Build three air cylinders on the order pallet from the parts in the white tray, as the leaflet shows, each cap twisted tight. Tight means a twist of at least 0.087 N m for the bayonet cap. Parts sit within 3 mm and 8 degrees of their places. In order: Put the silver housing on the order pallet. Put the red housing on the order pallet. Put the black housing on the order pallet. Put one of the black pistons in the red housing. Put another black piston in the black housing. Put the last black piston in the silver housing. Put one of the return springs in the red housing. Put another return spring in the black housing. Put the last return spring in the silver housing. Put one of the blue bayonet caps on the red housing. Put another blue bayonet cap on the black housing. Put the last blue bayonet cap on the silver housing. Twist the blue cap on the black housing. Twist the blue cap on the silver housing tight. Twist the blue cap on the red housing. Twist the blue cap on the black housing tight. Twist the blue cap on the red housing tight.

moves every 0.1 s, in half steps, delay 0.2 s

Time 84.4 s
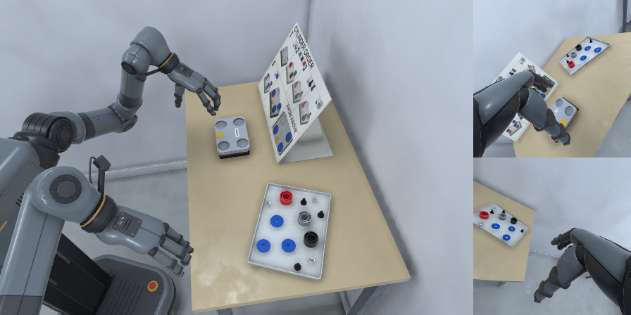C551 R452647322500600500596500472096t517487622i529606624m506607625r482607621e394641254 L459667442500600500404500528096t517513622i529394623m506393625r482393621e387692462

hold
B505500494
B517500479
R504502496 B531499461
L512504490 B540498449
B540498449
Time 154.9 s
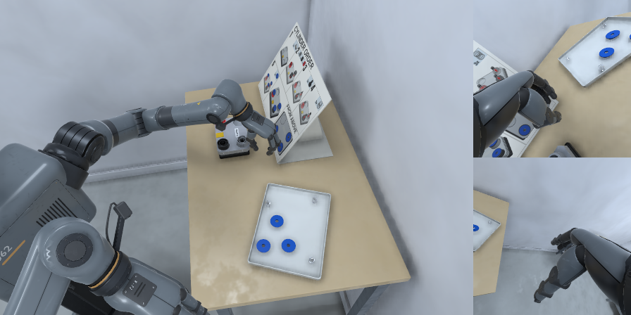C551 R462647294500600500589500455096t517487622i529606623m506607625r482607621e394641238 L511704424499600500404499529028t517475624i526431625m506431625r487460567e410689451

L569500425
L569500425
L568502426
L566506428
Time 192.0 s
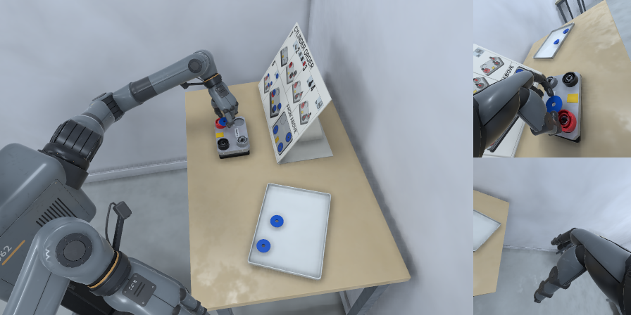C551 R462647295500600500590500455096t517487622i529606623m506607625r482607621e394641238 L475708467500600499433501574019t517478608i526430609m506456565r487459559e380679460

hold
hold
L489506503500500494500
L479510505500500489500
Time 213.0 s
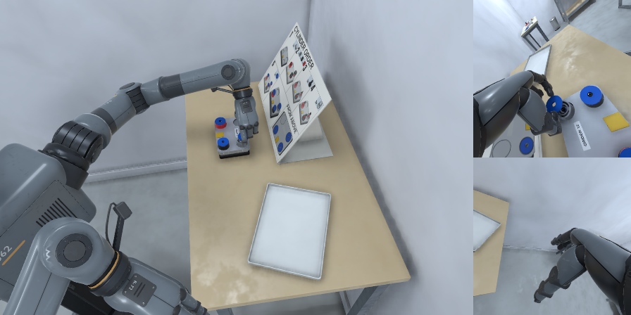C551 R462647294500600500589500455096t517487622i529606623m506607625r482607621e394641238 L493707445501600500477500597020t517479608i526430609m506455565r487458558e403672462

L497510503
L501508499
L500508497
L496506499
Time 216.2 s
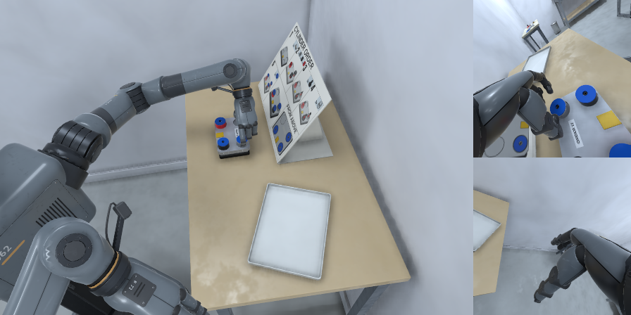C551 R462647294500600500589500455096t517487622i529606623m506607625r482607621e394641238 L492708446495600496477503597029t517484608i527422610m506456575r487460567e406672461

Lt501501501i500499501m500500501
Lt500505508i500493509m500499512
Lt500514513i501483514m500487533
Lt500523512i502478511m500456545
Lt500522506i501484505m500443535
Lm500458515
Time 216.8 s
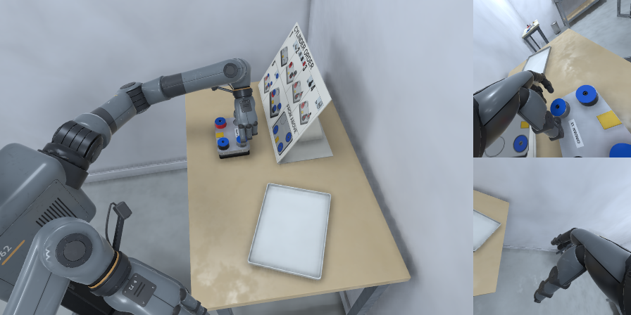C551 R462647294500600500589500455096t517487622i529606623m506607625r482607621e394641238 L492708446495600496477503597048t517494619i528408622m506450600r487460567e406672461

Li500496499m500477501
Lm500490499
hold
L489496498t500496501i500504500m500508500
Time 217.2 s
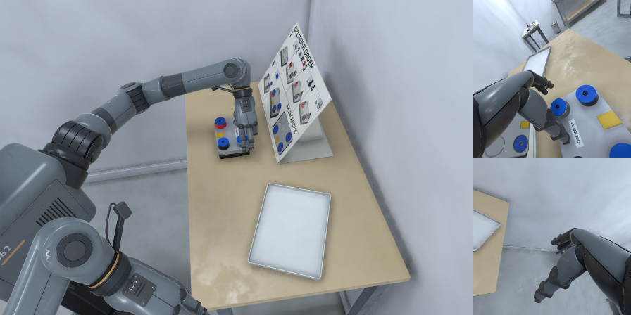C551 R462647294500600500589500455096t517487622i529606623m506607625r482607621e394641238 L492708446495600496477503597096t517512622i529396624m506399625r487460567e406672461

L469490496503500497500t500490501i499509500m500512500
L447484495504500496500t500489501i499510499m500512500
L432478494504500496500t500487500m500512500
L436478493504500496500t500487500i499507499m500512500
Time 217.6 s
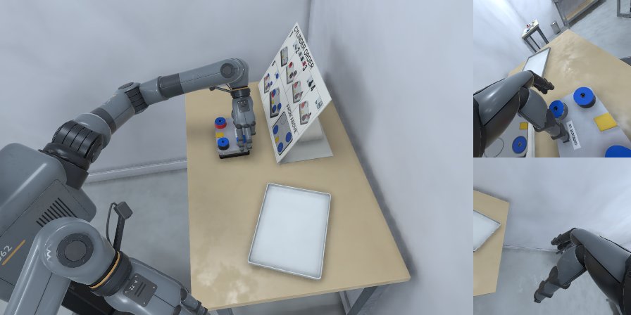C551 R463647294500600500589500455096t517487622i529606623m506607625r482607621e394641238 L489707446496600497477502597089t517508623i528403626m506402625r487460567e402672462

L452484494t500487500i499511500m500512500e452502502
L471492496500502500500t500487500i499513500m500512500
L489498498t500498500i500501500m500501500
Lt500494500i500501500m500502499r500500498
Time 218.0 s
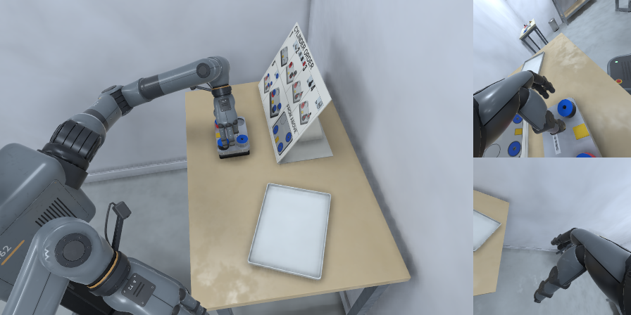C551 R462647294500600500589500455096t517487622i529606623m506607625r482607621e394641238 L475703445500600500477500597055t517489623i527417625m506419625r487460567e388674463

Lt500498500i500505500m500503500r500500499
L500500500500500500500t500496500i500505500r500501500
Lt500501500i500501500m500499500r500500501
Lt500496500i500501500m500501500r500500499
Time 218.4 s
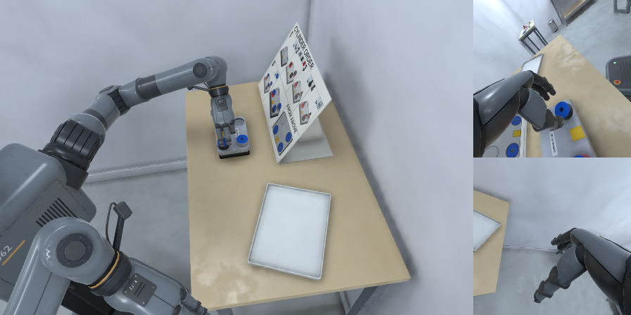C551 R462647294500600500589500455096t517487622i529606623m506607625r482607621e394641238 L475703444500600500477500597046t517484623i527421625m506422624r487460566e387674463

L497506500t500499500i500501500r500499500
L496518499t500494499i500504499m500505499r500500499
L494526497t500499500i500501500m500501500r500500501
L499522499t500501500m500499500
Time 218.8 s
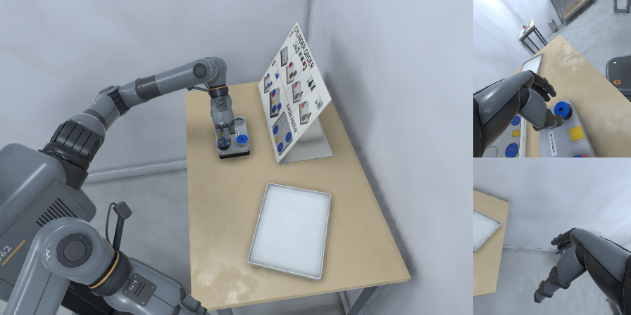C551 R462647294500600500589500455096t517487622i529606623m506607625r482607621e394641238 L474705444500600500477500597039t517481623i526425624m506426624r487459566e387675462

L500516500
L500510500t500501500
L500506500
hold
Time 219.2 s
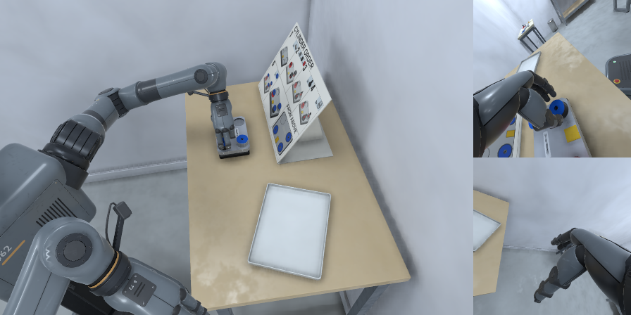C551 R462647294500600500589500455096t517487622i529606623m506607625r482607621e394641238 L474708444500600500477500597040t517481623i526425625m506425624r487460567e386676462

hold
Lt500498500i500502500m500502500
Lt500495500i500505500m500504500
Lm500504500
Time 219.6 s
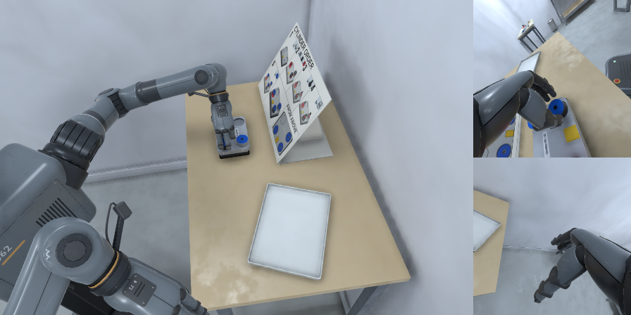C551 R462647294500600500589500455096t517487622i529606623m506607625r482607621e394641238 L474709444500600500477500597040t517481623i526425625m506425624r487460567e386676462

Lt500496500i500505500m500504500
Lt500501500i500499500m500504500
Li500499500m500504500
Lt500494499i500504499m500502499
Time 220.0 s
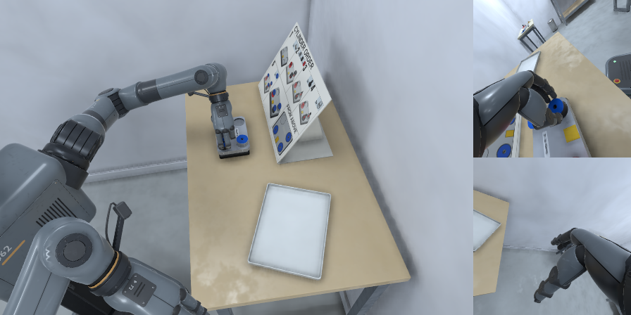C551 R462647294500600500589500455096t517487622i529606623m506607625r482607621e394641238 L474709444500600500477500597032t517478623i526429625m506430624r487460567e386676462

Lt501492499r500500498
Lr500500497
hold
Li500503500m500502500r500500498
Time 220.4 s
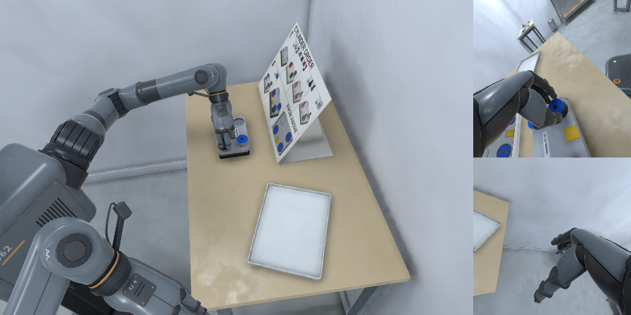C551 R462647294500600500589500455096t517487622i529606623m506607625r482607621e394641238 L474709444500600500477500597029t517476623i526430624m506431624r487460566e386676462

hold
Li500503500
L499502499500502500500t500495499i500504499
L500508500500514500500
L500514500500528500500m500502499
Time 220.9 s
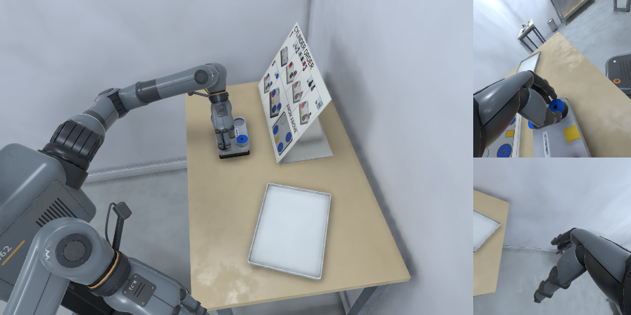C551 R462647294500600500589500455096t517487622i529606623m506607625r482607621e394641238 L474709444500600500478500597027t517475623i526431625m506432624r487460563e386676462

L500516500500534500500m500502500
L501518501499534501500
L500520503499534501500
L500520503499536501500
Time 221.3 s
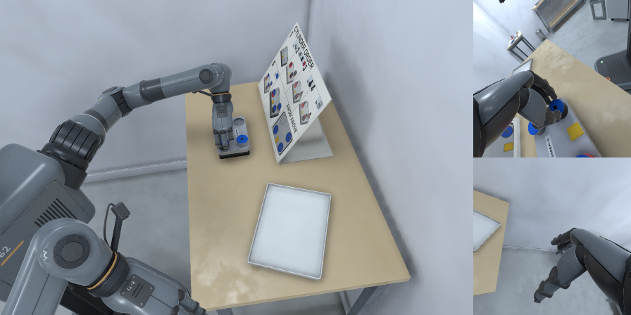C551 R462647294501600500590500455096t517487622i529606623m506607625r482607621e394641238 L474709444501600501500499600024t517473622i525432624m506433624r487460563e392675462

L500522503499536501500
L500522503497532503500
L500522503497520503500
hold
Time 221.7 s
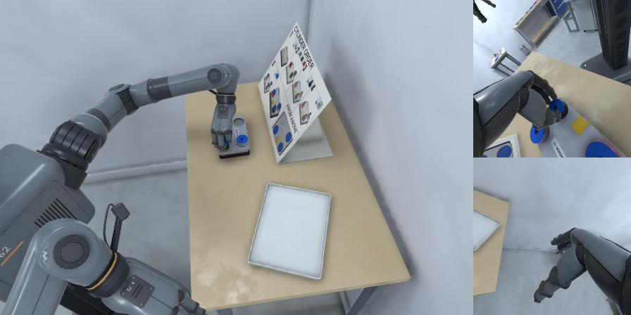C551 R462647294501600500589500455096t517487622i529606623m506607625r482607621e394641238 L474709444501600501523499597024t517473622i525432624m506433624r487460563e396673462

hold
L500522503497504503500
L500522503497518503500
L502522504497530503500
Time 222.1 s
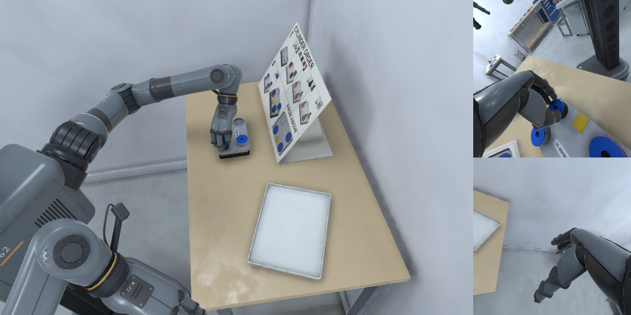C551 R462647294501600500589500455096t517487622i529606623m506607625r482607621e394641238 L474709444501600501529499596024t517473622i525432624m506433624r487460563e398673462

L502522504499536501500
L500522503500540503500
L500522503499540504500
L502522504497538503500
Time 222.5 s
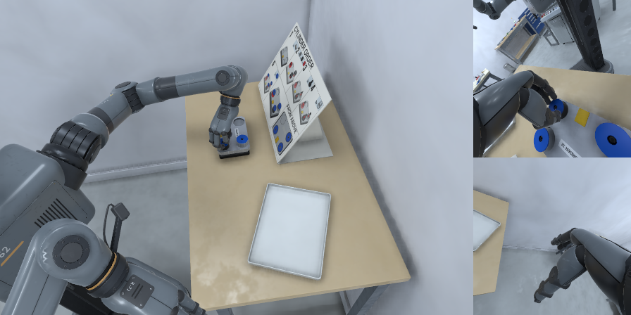C551 R462647294501600500589500455096t517487622i529606623m506607625r482607621e394641238 L474709444501600501553498585024t517473622i525432624m506433623r487460563e403671462

L502524504499538501500
L502522504500540503500
L502522504499540504500
L502524504499536504500
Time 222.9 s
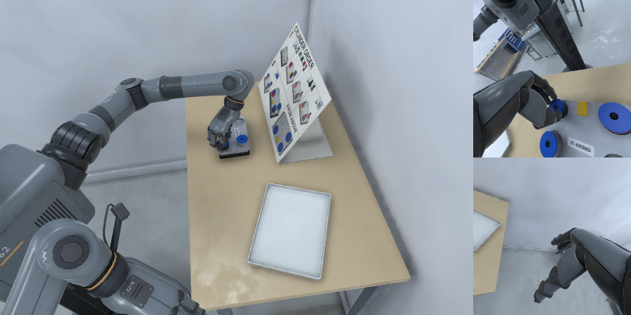C551 R462647294501600500589499455096t517487622i529606623m506607625r482607621e394641238 L474709444502600501573498569024t518473622i525432624m506433623r487460563e407668462

L500524506499522501500
hold
hold
L502498504e506468503
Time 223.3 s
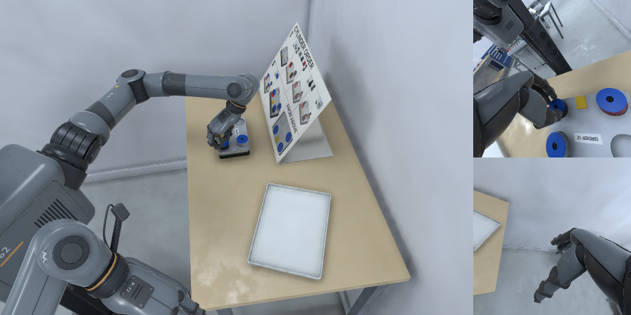C551 R462647294501600500589500455096t517487622i529606623m506607625r482607621e394641238 L474709444502600501585498552023t519472622i525431624m506434623r487460563e411661463

L500492506t498498500e507452504
L500494503t501499500i500501500e500470503
Lt502502500i500498500m500500499
Lm500499499
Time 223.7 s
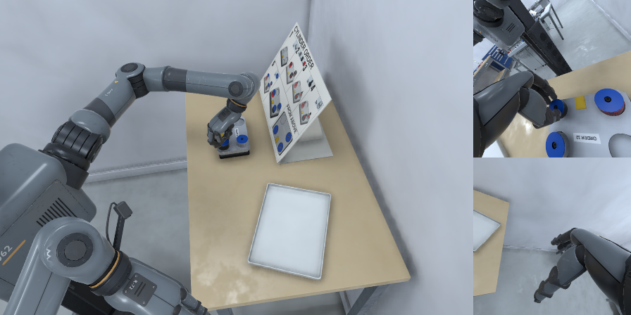C551 R463647295500600500589500455096t517487622i529606623m506607625r482607621e394641238 L474708445500600500585500552022t517471622i525433624m506433624r487460563e411655463

hold
hold
L500498500
L500488500
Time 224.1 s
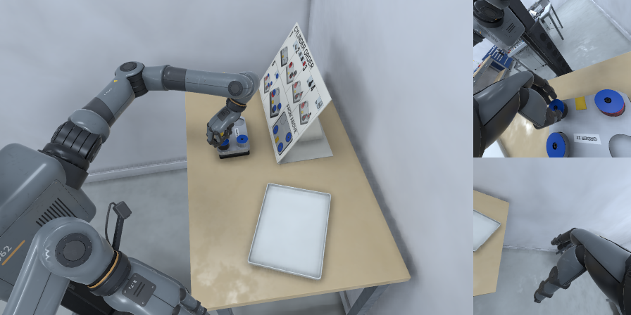C551 R462647294500600500589500455096t517487622i529606623m506607625r482607621e394641238 L474708445501600500585500552025t519473622i526431624m506433623r487460563e410654463

L500480500500498500500t500502500i500498500m500497500e503482500
L506484500499488501500t500503500i500496500m500495500e506470500
Re500502500 L513492501499474501500t500503500m500495500e504466498
L520498502500458500500e501462499
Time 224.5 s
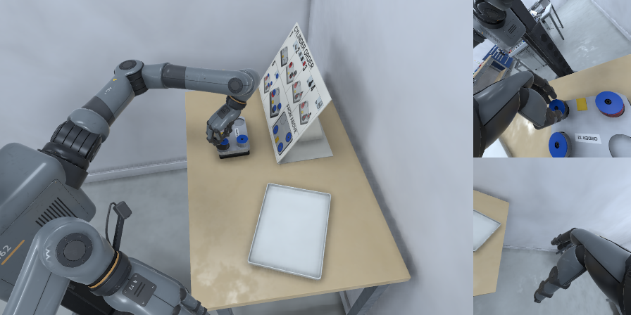C551 R462647294500600500589500455096t517487622i529606623m506607625r482607621e394641238 L474705445500600500584500554027t519474622i526429624m506431623r487460563e411653464

L524498503500450500500e500474500
L527498503500446500500m500500501e496498502
L530502503501444499500m500501501
L529502504500444500500t500502500m500500501r500500501
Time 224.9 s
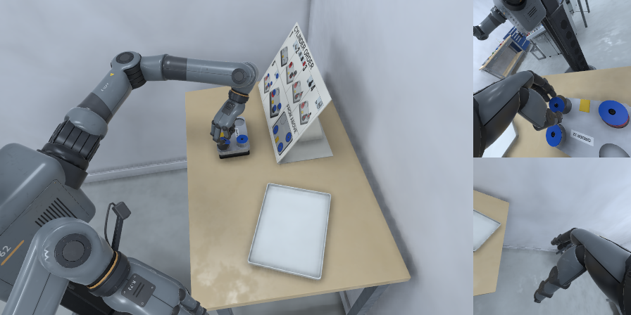C551 R462647294501600500590500455096t517487622i529606623m506607625r482607621e394641238 L478703445499600500563501577034t519476622i526426624m506426623r487460563e411646463

L526498505500444500500t499503501i500499501r500500502
L526496505500444497500t498504501m500499500r500500503
L524496503500444497500m500499500
L526496502500446500500
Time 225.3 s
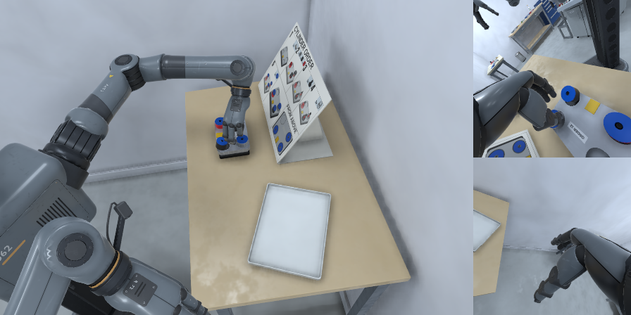C551 R463647294500600500589500455096t517487622i529606623m506607625r482607621e394641238 L484704446499600500525500597036t519479623i526426625m506426624r487460564e409648464

L526498502500450500500t499501500r500500501
L520500502500460500500m500499500
L511498502499474499500e485522502
L506498500499488499500e492522500
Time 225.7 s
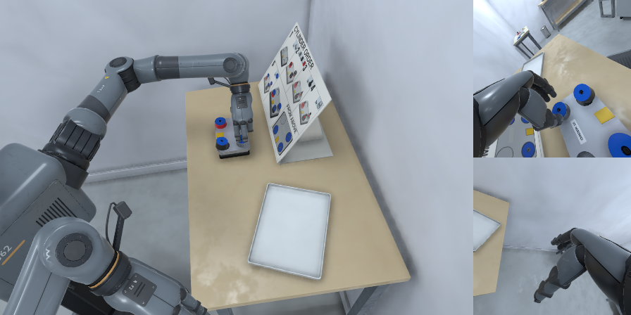C551 R462647294500600500589500455096t517487622i529606623m506607625r482607621e394641238 L490703447499600500483500598039t517481623i526425625m506425624r487460567e403651466

hold
hold
hold
hold
L499500499
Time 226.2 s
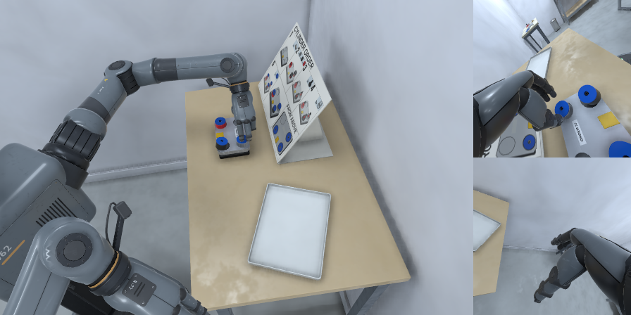C551 R462647294500600500589500455096t517487622i529606623m506607625r482607621e394641238 L491703447500600499477501597039t517481623i526425625m506425624r487460567e402654466

L497500497
L499500499
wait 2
L497512497
L496522496
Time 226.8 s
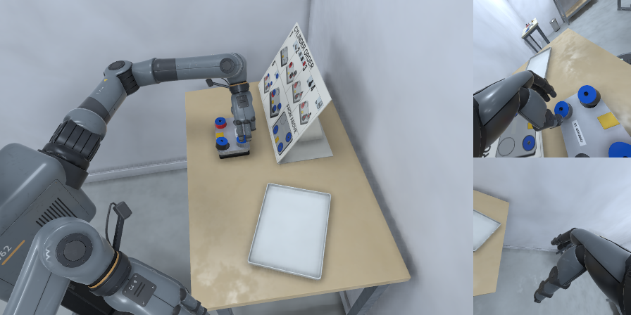C551 R462647294500600500589500455096t517487622i529606623m506607625r482607621e394641238 L491703447500600499477501597039t517481623i526425625m506425624r487460567e402654466

L497524497
L500518497
L499512499
L500508500
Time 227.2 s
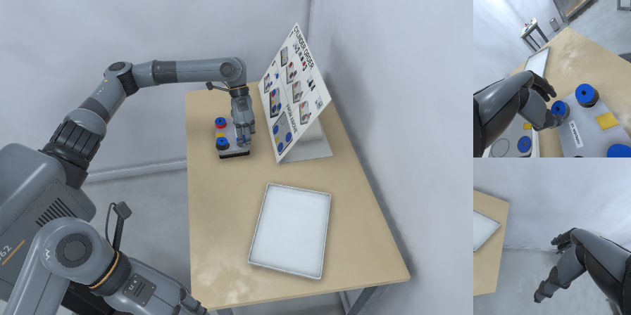C551 R462647294500600500589500455096t517487622i529606623m506607625r482607621e394641238 L490707446500600499478500597039t517481623i526425625m506425624r487460567e401655466

L500504500
hold
Lt500498500i500504499m500502500
Lt500496500i499506499m500504500
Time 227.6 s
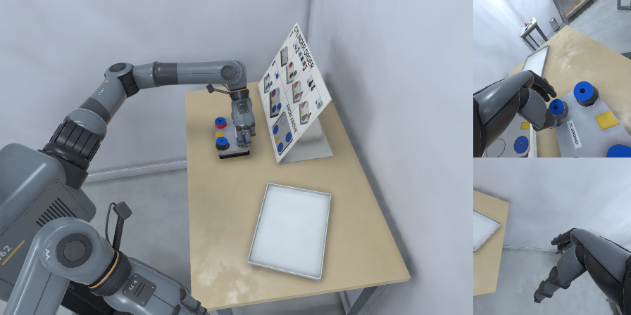C551 R462647294500600500589500455096t517487622i529606623m506607625r482607621e394641238 L491709446500600499478501597039t517481623i526425625m506425624r487460567e401656466

Li500505500m500504500
Lt500496500i500503500m500504500
Lt500502500i500499500m500504500
Lm500504500
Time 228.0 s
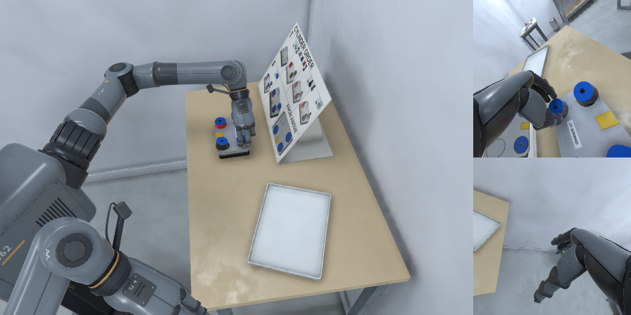C551 R462647294500600500589500455096t517487622i529606623m506607625r482607621e394641238 L490709446500600499478500597033t517478623i526430624m506428624r487460567e401656466

Lt501494499i500503499m500502499
Lr500500498
hold
Li500502500m500501500r500500498
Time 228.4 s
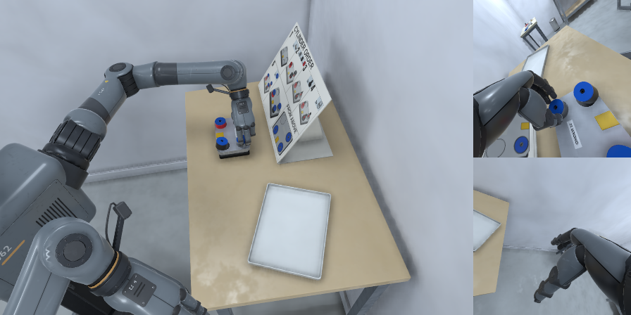C551 R462647294500600500589500455096t517487622i529606623m506607625r482607621e394641238 L490709446500600499477501597030t517477623i526431624m506432624r487460567e401656466

Lt500497500r500500498
Lt500497500i500502500m500501500
Lt500496500i500503500m500502500
Lt500495499i500504500m500503500r500500499
L500504500500502500500t500494498i500505499m500504499
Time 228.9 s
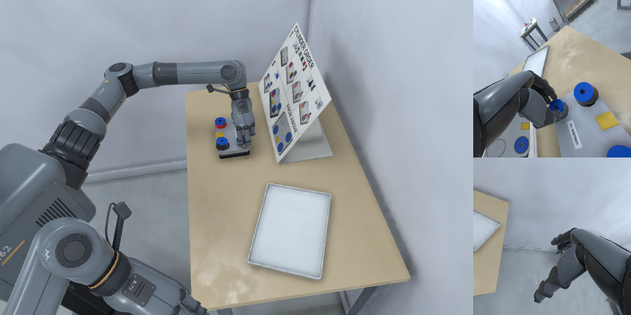C551 R462647294500600500589500455096t517487622i529606623m506607625r482607621e394641238 L490708446500600499478500597023t517472623i525433624m506432624r487460564e401656466

L500508500500514500500t501493498r500499498
L499514501500526500500t501492498i500504499m500505498
L500518503500534500500t501490498i500504499r500499498
L500520503501536501500i500505499m500506498r500500498
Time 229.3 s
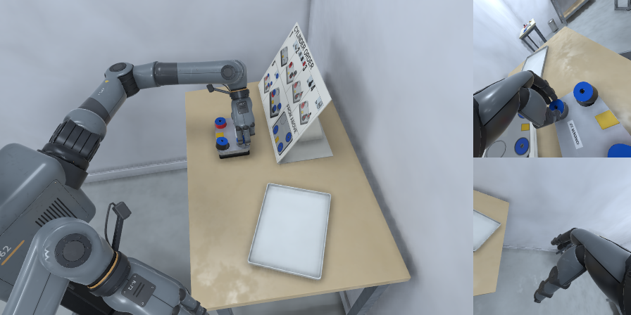C551 R462647294501600500589500455096t517487622i529606623m506607625r482607621e394641238 L490708446500600500482500598021t517472622i525435624m506433624r487459562e402656465

L500522503501534501500t501488497r500500498
L500522503500534500500t501487497m500506498r500499498
L499524504499536501500t500486496i500506499m500506498r500499498
L499524504500534503500i500505499r500499498
